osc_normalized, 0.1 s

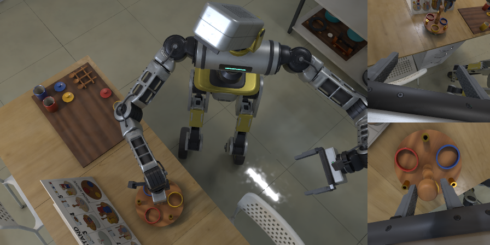R 527 -237 163, 0 0 -100, -93 -36 0, 44. L 467 249 380, 16 -75 -65, -97 -24 4, 110. Base. Camera 864 -127 1511, -43 -3 -90, -10 99 2

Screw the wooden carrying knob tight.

[0.000, 0.000, 0.000, 0.001, 0.000, 0.344, 0.20, 0.000, 0.000, 0.000, 0.000, 0.000, 0.000, -1.00, 0.000, 0.000, 0.000]
